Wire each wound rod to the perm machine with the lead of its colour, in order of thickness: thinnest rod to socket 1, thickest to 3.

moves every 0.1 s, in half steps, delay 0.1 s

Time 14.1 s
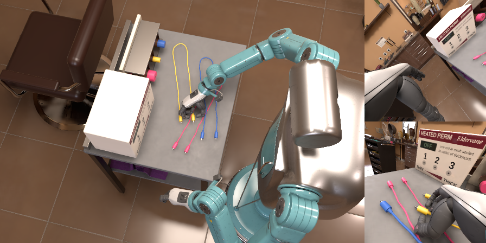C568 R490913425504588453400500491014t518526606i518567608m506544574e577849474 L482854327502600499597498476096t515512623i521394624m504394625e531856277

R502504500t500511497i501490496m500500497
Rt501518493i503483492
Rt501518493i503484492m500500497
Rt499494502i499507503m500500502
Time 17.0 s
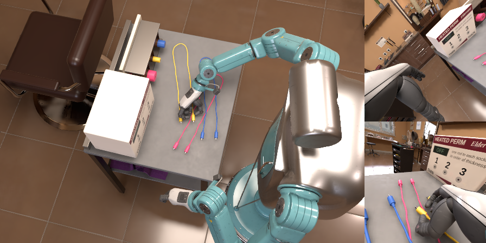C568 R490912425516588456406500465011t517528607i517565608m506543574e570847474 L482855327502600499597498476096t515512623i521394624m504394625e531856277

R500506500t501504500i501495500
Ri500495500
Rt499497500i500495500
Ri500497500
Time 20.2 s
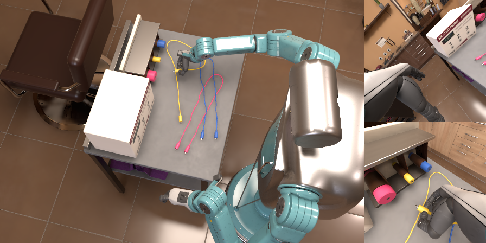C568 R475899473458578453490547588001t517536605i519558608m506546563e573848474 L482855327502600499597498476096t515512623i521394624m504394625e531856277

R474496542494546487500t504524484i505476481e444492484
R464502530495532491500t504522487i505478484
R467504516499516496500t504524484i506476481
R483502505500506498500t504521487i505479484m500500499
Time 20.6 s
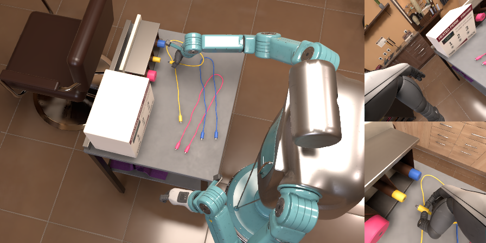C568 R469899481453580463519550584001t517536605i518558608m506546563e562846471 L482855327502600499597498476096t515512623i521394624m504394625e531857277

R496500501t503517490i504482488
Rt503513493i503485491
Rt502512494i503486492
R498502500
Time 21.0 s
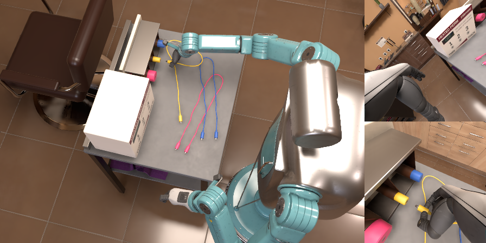C568 R468899482453580464520550584001t518536605i519558608m506546562e558846470 L482854327502600499597498476096t515512623i521394624m504394625e531857277

R486500501501500504500
R473498503501500508500
R473498505
R481500505
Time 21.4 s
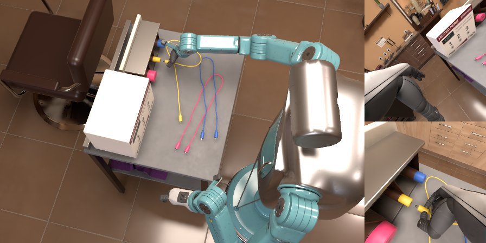C568 R464899482450579464519550584001t517535605i518558609m506546562e557846469 L482855327502600499597498476096t515512623i521394624m504394625e531857277

R487500502
R489498502502500500500
R489498502
R488498500
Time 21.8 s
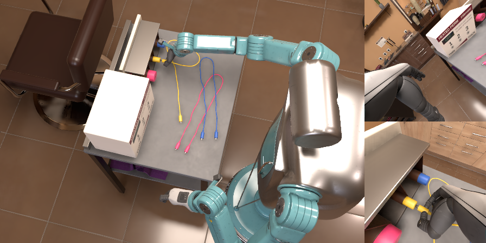C568 R461899483450579465518550585001t517535605i518558609m506546562e554844468 L482855327502600499597498476096t515512623i521394624m504394625e531857277

R486498500t503514493i503485491m500500501
R484496499t503517491i504482488
R482494499t504519489i505480486
R480494498t504522486i505478483
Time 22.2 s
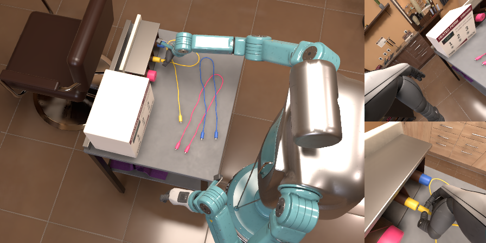C568 R460899483450579465519550585001t517536605i518558609m506546563e552844467 L482854327502600499597498476096t515512623i521394624m504394625e531857277

R480494498t505524484i506476481
R480490497t506526482i507474479
R480490497
R480490497
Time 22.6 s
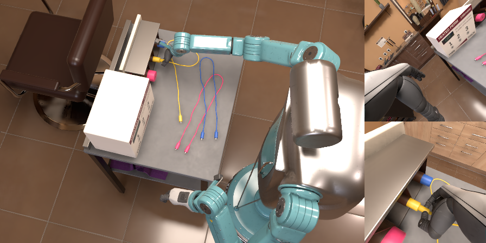C568 R459899483451580465520550585000t516537604i518558608m506546563e550843466 L482854327502600499597498476096t515512623i521394624m504394625e531857277

Rt505525483
hold
hold
R492496499t503514492i503484491
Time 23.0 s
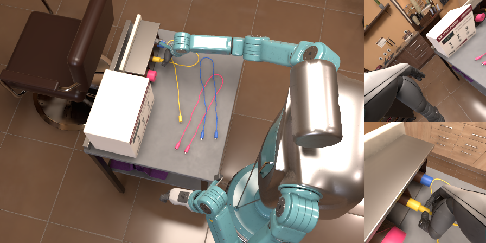C568 R459899483450579465520550585000t515537604i518558608m506546563e550843466 L482854327502600499597498476096t515512623i521394624m504394625e531857277

R502500500t501500500i500499500
R502500500t500499500i500501500
Rt500499500
R500502500t500498499i500501499
Rt500497500i500501500
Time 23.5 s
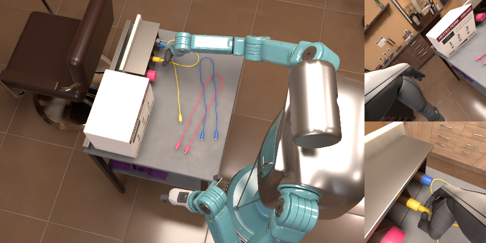C568 R459899483449579465518550585003t516535605i518560609m506546563e551844466 L482854326502600499597498476096t515512623i521394624m504394625e531857277

Rt500492502i499507499m500499504
Rt501491503i499507499m500498507
Rt501495501i499505499m500498507
R502500502t501500500i500501500m500499507
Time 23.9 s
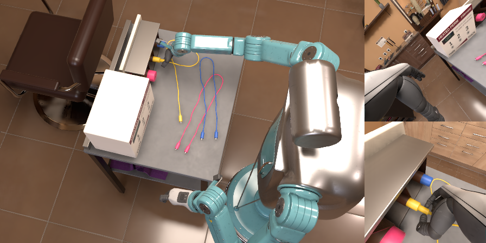C568 R459899483450579465518550585012t516528606i517566608m506544566e551844466 L482855327502600499597498476096t515512623i521394624m504394625e531857277

Ri500499500m500500505
hold
hold
R515478507500496502500
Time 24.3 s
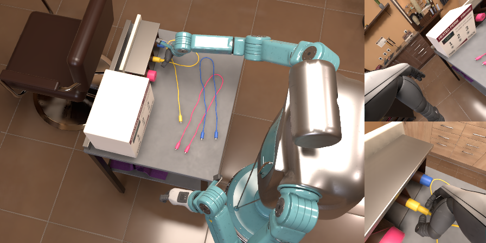C568 R459899484450579465518550585012t517528606i517566608m506543573e551844467 L482855327502600499597498476096t515512623i521394624m504394625e531857277

R527458509504490503500m500500501
R526450490507474507500
R518456465510456510500e549498533
R515462452510448512500e547496533
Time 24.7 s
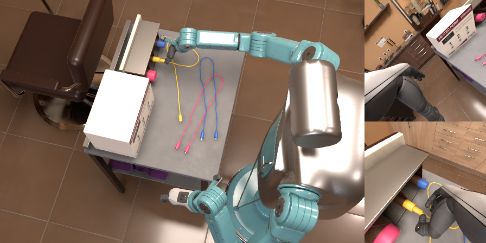C568 R463892484451578462509548587012t517528606i517566608m506543574e558844471 L482854327502600499597498476096t515512623i521394624m504394625e531857277

R511464447510446512500e540494527
R511466447512446512500
R511468447512446514500
R511476447510446514500
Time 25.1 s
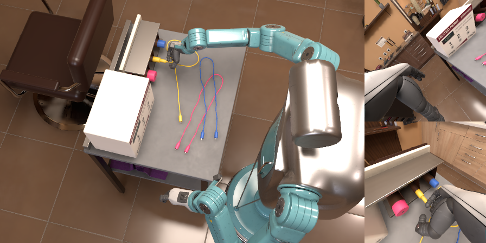C568 R467885473461578452472539588012t517528606i517566608m506543574e566843477 L482855327502600499597498476096t515512623i521394624m504394625e531857277

R509484447510446512500
R509494447512448512500
R509502447512448514500
R511512447512446514500
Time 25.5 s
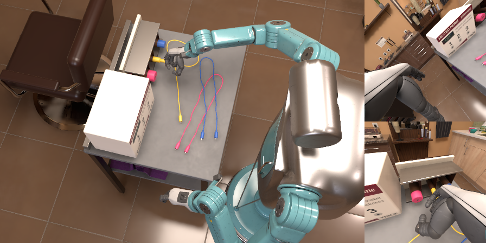C568 R469881461473580446437528572012t517528606i517566608m506543574e571842480 L482855327502600499597498476096t515512623i521394624m504394625e531857277

R511520447512446512500
R509530447512448512500
R510538445510448514500
R510544443510446512500
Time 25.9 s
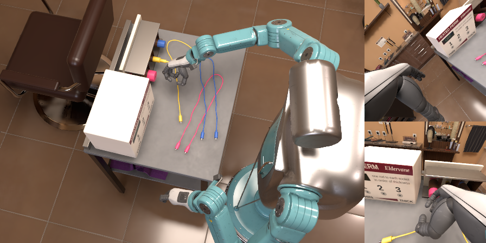C568 R472885450487583446412515544012t517528606i517566608m506543574e572842480 L482855327502600499597498476096t515512623i521394624m504394625e531857277

R510546445512446512500
R510548445512448514500
R512552445512452512500
R508552457509466508500
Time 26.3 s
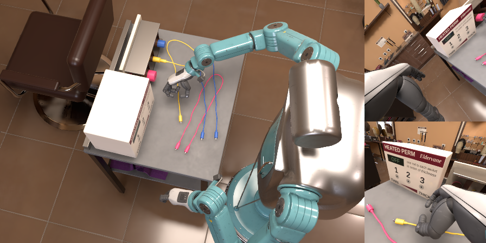C568 R475895438499586449400504508012t517528606i517566608m506543574e570844478 L482855327502600499597498476096t515512623i521394624m504394625e531857277

R503546470505482505500
R502528486
R503510496500498500500
hold
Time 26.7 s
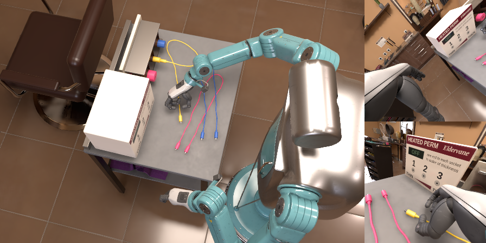C568 R476904431503588453400500492012t517528606i517566608m506543574e567847474 L482855327502600499597498476096t515512623i521394624m504394625e531857277

hold
hold
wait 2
R498500500
hold
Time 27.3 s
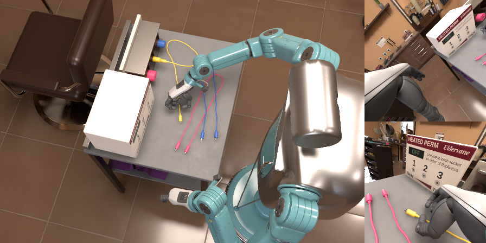C568 R476904431504588453400500492012t517528606i517566608m506543574e567847474 L482855327502600499597498476096t515512623i521394624m504394625e531857277

hold
hold
R499506492500490500500
R497512483500480500500
R495514481500476500500
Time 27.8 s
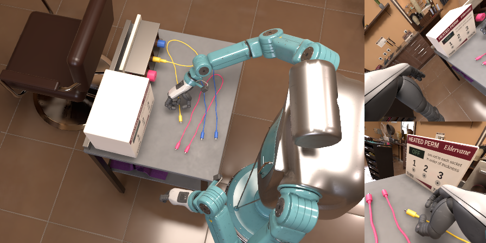C568 R476904431505588453401500489012t517528606i517566608m506543574e566847473 L482854327502600499597498476096t515512623i521394624m504394625e531857277

R497514483500476500500
R497514481500478500500
R499516482500480500500
R501522484500484500500
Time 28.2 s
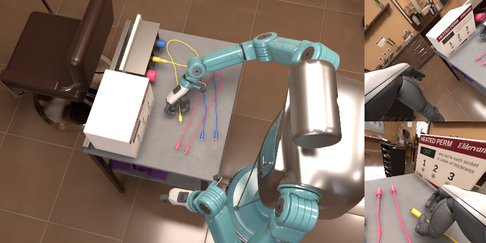C568 R476907427513588455404500473012t517528606i517566608m506543574e560848469 L482855327502600499597498476096t515512623i521394624m504394625e531857277

R500526486500488500500t501502500i501497500
R500524490500492500500t501505500i501495500
R501516496t501500500
Rt500498500i500495500
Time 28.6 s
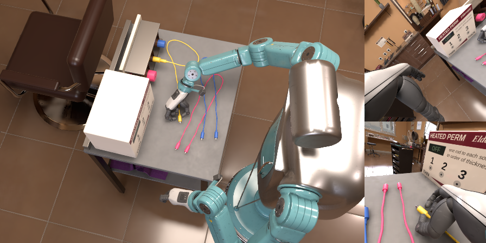C568 R476912424517588456407500464009t517530606i518564608m506543574e557849465 L482855327502600499597498476096t515512623i521394624m504394625e531857277

Ri500495500
Ri500495500
Ri500495500
Ri501495500
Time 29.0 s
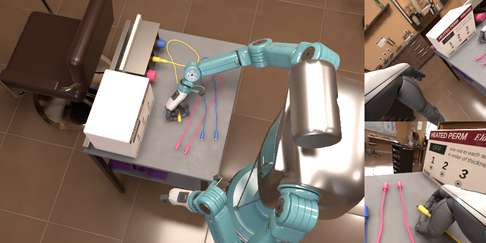C568 R476913424517588456407499463007t518529606i518558608m506543574e556849464 L482855327502600499597498476096t515512623i521394624m504394625e531857277

Rt500504499i501496498m500500499
Rt501516493i503487491m500500497
Rt503526486i505480483
Rt503526484i505478481m500500497
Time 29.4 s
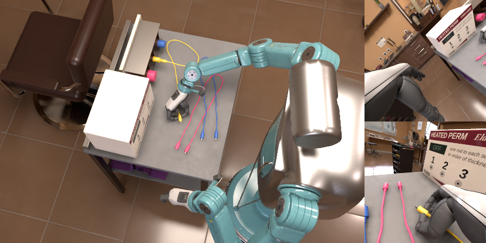C568 R476913424517588456407500463003t518531605i519555607m507544573e557849464 L482855327502600499597498476096t515512623i521394624m504394625e531857277

Rt504526484i506475480m500500497
Rm500500497
R500492500500502498500i506474479m500500497
R498472498498506498500m500500497e505486519
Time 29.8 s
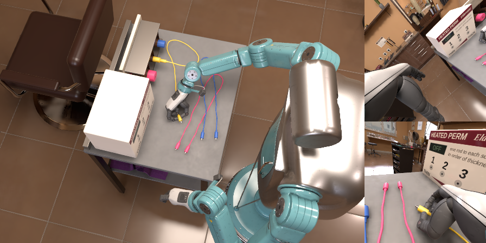C568 R476913424517588456407499463000t518534605i519556608m507544570e557849464 L482854327502600499597498476096t515512623i521394624m504394625e531857277

R494460491495516495500t503523484m500500497
R488466486492530488500t503520487i506477482m500500497
R484480477489542484500t502516490i504480485m500500497
R482488476487548481500t502514492i504481487m500500497
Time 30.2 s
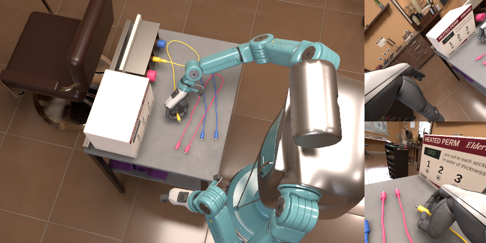C568 R475907422516586452403503474000t518535606i519556609m507544566e558847468 L482854327502600499597498476096t515512623i521394624m504394625e531856277

R484492475485548481500t503517490i505479485
R484494475485550481500t503520488i505477482m500501498
R482494474487550481500t503522485i506475479
R482494474487550481500t504525483i507473477
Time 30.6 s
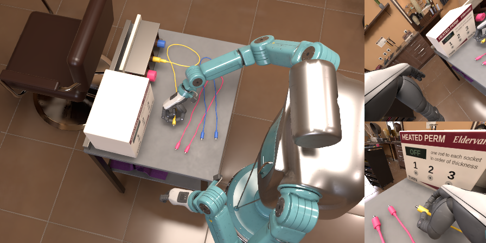C568 R471904417508579440402516508000t518535606i519556609m507544563e559849466 L482855327502600499597498476096t515512623i521394624m504394625e531856277

R484494475487550481500
R484494475485548481500
R484494475485548481500
R484494475487550479500
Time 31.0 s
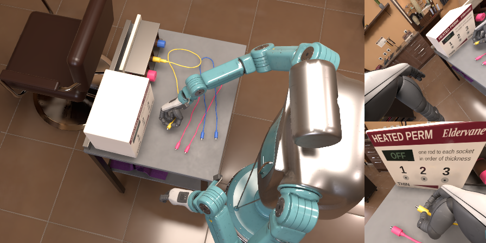C568 R467903411495573432413531539001t518535606i518556609m507545562e559853460 L482854327502600499597498476096t515512623i521394624m504394625e531856277

R485494473487550479500
R485494473487548481500
R485494473487548481500
R485494473487550481500t504523485i507474478
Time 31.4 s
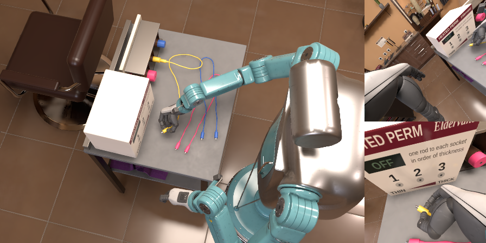C568 R463901405481568429437547562001t518535606i518556609m507545562e557857450 L482855327502600499597498476096t515512623i521394624m504394625e531856277

R485494471487550479500t503520488i506477482m500501500e477504447
R485494471487548479500t503516491i505480485
R485492471487548481500t503515491
R485492471487548481500t502511494i504483489m500500499
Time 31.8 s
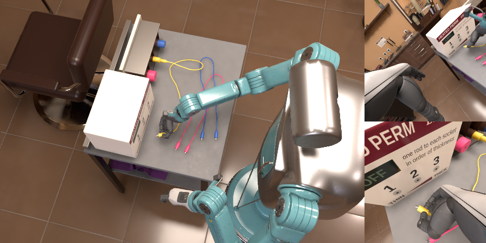C568 R459900400465565432469560574001t518535606i518556609m507545562e553858439 L482855327502600499597498476096t515512623i521394624m504394625e531856277

R483494471487548481500e464482451
R477494471487548481500t501510495i503485490m500499500e452470463
R468496476491540484500m500500501e446462474
R462502485494528489500e446460482
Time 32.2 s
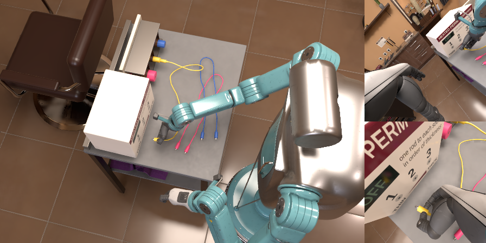C568 R455898394451564441504569572002t518534606i518556609m507545561e546855428 L482854327502600499597498476096t515512623i521394624m504394625e531856277

R469502492497516493500e461466489
R486500498498506498500
hold
hold
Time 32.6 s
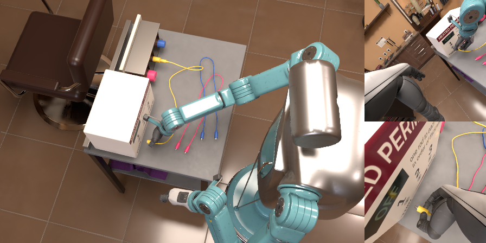C568 R449899392447566446518571569002t518534606i519556609m507545562e538849426 L481854327502600499597498476096t515512623i521394624m504394625e531856277

hold
R485502505500502502500e487486502
R472502511502506502500e475474502
R472500511e475474502
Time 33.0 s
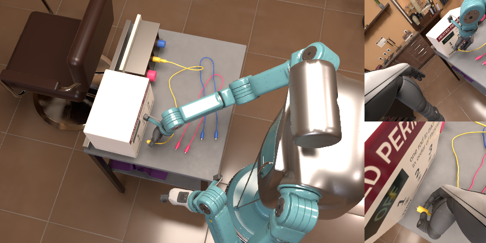C568 R448899392447565446517571568002t518534606i519556609m507545562e537848426 L482854327502600499597498476096t515512623i521394624m504394625e531856277

R481500505500502500500e481482503
R487498504e487484502
R489498504e489484502
R489498502e488486500
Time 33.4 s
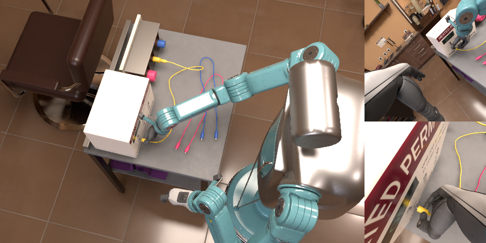C568 R443899394445565448519571568002t518534606i519556609m507545562e533843426 L482855327502600499597498476096t515512623i521394624m504394625e531856277

R489500502e488486500
R487498502t503513493i503482487e488484500
R485496503t504516491i504480484e488484498
R483496503t505519489i505478482e486484498
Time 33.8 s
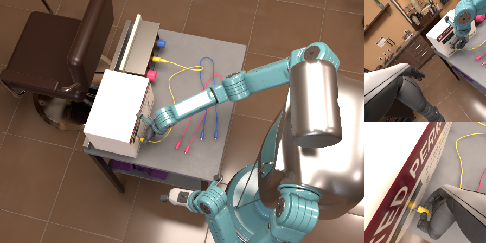C568 R442899394445565448519571568002t517534606i519556609m507545562e531840426 L482854327502600499597498476096t515512623i521394624m504394625e531856277

R481496503t505521487i506476480e487480496
R481496505t506524485i507475478e485478495
R483494503t506525484i507474477e487480494
hold
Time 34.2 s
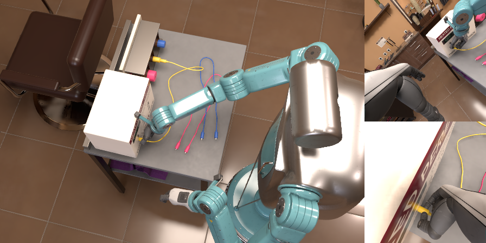C568 R440899394445565448519571568001t516534606i518556608m507545562e529838426 L482854327502600499597498476096t515512623i521394624m504394625e531856277

R483494503t505525482i507474478
hold
hold
hold
R491498505t503514493i503484491
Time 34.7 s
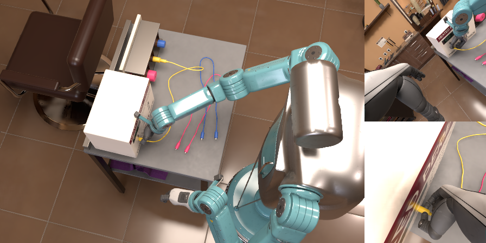C568 R440899394445565448519571568001t515535605i518557608m507545562e528837426 L482854326502600499597498476096t515512623i521394624m504394625e531856277

R499500504t500499500i500499500
R502502502i500501500e502502513
Rt500498499
Rt500498500i500501499
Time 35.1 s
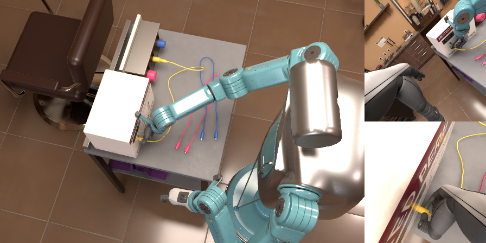C568 R440899395445565448518571568003t515534606i518558609m507545562e529838428 L482854327502600499597498476096t515512623i521394624m504394625e531856277

Rt500497499i500502499
Rt501492501i499509499m500499504
Rt502491501m500498507
R500500500t502494501i499505500m500499508
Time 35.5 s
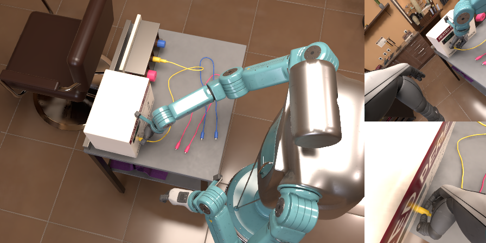C568 R440899395445565448519571568011t515528606i518563608m507545564e528838428 L482855327502600499597498476096t515512623i521394624m504394625e531856277

R507492507t501501500i500501500m500499507
R523478520502496502500m500500505
R541474530507486505500
R560484531512468510500
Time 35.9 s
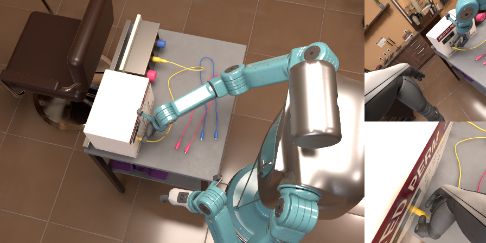C568 R443896397445565447516570569013t517527606i517566608m507543573e530839432 L481855326502600499597498476096t515512623i521394624m504394625e531856277

R569496524518456515500
R572502519519452518500
R570502517519452518500m500500501e553510578
R568504516520450516500e550500576
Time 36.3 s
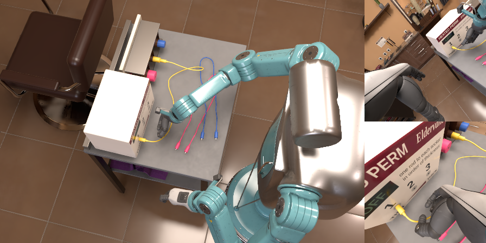C568 R458895402455567441486560578013t517527606i517566608m507544574e541846450 L482855327502600499597498476096t515512623i521394624m504394625e531856277

R568504516518450515500e551496570
R568504516518452515500e553492566
R570504517519452518500e552486564
R568504516519450518500
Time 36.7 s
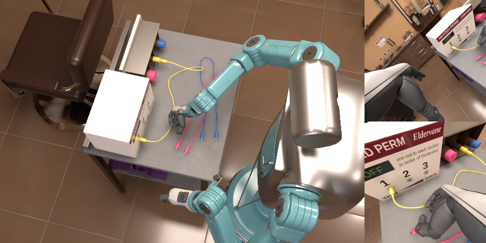C568 R473896406469571437452546575012t517527606i517566608m507543574e552846465 L482854327502600499597498476096t515512623i521394624m504394625e531856277

R568504516520452516500
R568502516520452516500
R569502514519452518500
R569504514517452517500
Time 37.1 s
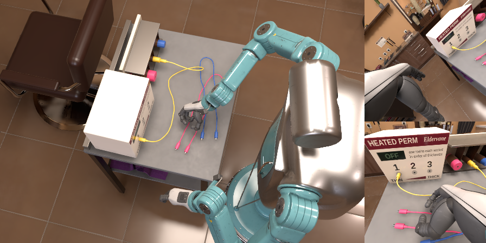C568 R488897409482577439423528558013t517527606i517566608m507543574e563842476 L482855327502600499597498476096t515512623i521394624m504394625e531856277

R570504517518452515500
R568504516520452516500
R569504514519452518500e536462535
R569510512519452518500
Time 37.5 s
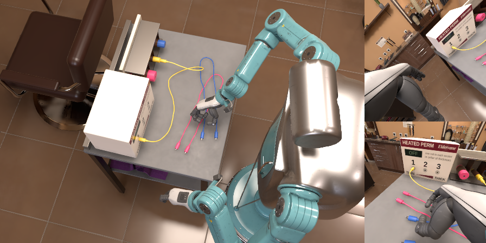C568 R503898413492584446405511530013t517527606i517566608m507543574e573835485 L482855327502600499597498476096t515512623i521394624m504394625e531856277

R556518506516460513500
R535532496509474508500
R516532493504488503500
R507518495502496500500
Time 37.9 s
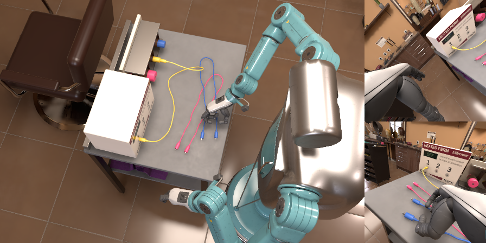C568 R513903414497588453400500507013t517527606i517566608m507543574e579831489 L482855327502600499597498476096t515512623i521394624m504394625e531857277

hold
hold
hold
R495516481
R494532464
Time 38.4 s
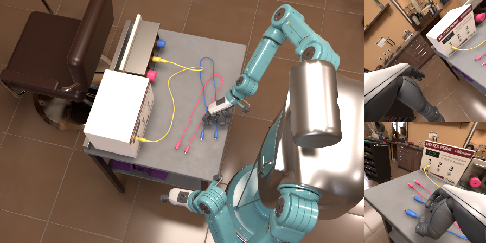C568 R514904413497588453400500506013t517527606i518566608m507543574e579833489 L482854327502600499597498476096t515512623i521394624m504394625e531857277

R496540463
R499536473500498500500t501503500i500497500
R499528486t501505500i501495500
R499516496i501495500
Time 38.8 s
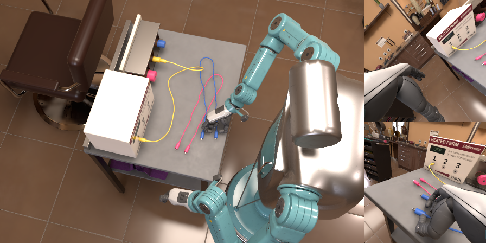C568 R513911406498588453400500505012t517528606i518566608m507543574e576840483 L482855327502600499597498476096t515512623i521394624m504394625e531857277

R500506500i500495500
Ri500495500
Rt499501500i500495500
Rt500502500i501495500
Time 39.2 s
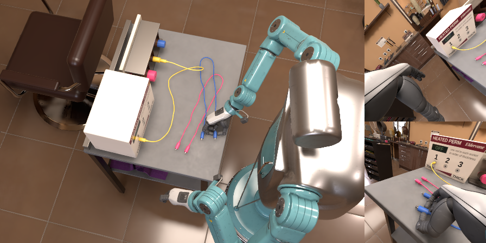C568 R513913406498588453400500505004t518532606i518560608m507543574e576841482 L482854327502600499597498476096t515512623i521394624m504394625e531856277

Rt500504498i501496498m500500499
Rt502515492i503487491m500500497
Rt503524484i505479483
Rt503525483i505477482m500500497
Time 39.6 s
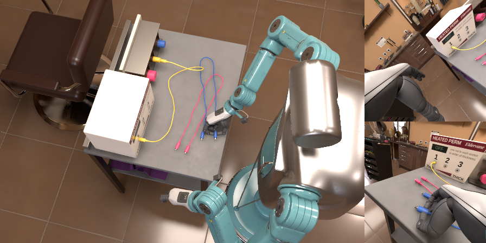C568 R513913406498588453400500505002t518534606i519557607m507544573e576841482 L482855327502600499597498476096t515512623i521394624m504394625e531857277

Rt503524485i505478484m500500497
Rt503526483i506475482m500500497
R498490502498502500500i506475481m500500497
R494468501498504498500t503526482m500500497
